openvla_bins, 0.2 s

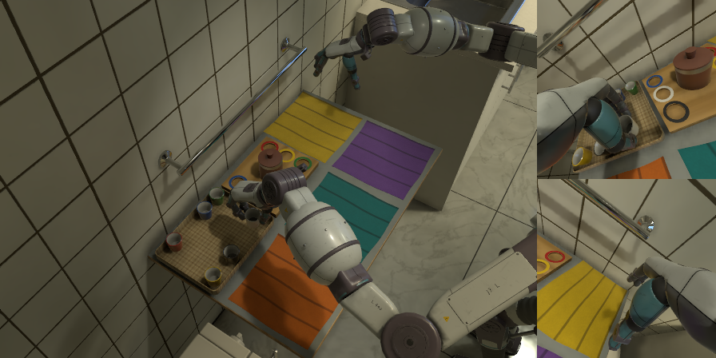R 224 -332 1687, 2 63 78, -85 -40 34, 119, tips 21 -14 152, 30 130 154, 6 130 155. L -47 99 1448, 3 63 78, 87 37 -33, 36, tips 22 -24 153, 30 -80 155, 6 -80 154. Base. Camera 1278, -2 -63 -78

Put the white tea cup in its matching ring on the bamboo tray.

128 128 128 128 128 128 255 128 128 128 128 128 128 128 128 128 128 111 139 128 131 132 44 128 128 128 128 128 128 128 127 128 128 128 128
